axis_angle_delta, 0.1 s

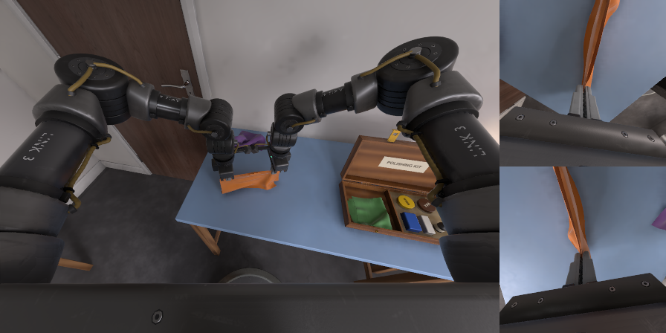R 534 -98 105, 9 2 -100, 98 17 9, 3. L 503 85 106, 10 2 -99, -98 -18 -10, 3. Base. Head 0 52. Camera 126 0 647, 62 0 -78, 0 -100 0

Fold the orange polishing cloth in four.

right position: -1.7 -0.3 -1.2; rotation: 0.27 -0.96 0.00 3.6; gripper: 0.2
left position: -1.7 -0.2 -1.2; rotation: 0.14 -0.99 0.00 3.5; gripper: 0.2
head: 0.1 0.0
